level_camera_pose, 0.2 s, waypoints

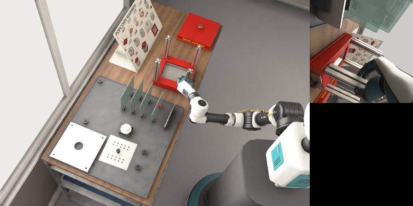R 291 1433 1015, 30 24 93, -95 -2 31, 20, tips 15 28 124, 23 63 125, 6 63 125, -10 43 56, -22 42 51. Base. Camera 1583, 7 86 51, 100 -8 0
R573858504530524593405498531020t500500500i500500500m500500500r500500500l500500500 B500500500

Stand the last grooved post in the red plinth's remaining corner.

R573860504529524593405498531006t503526491i498486495m500489495r500499501
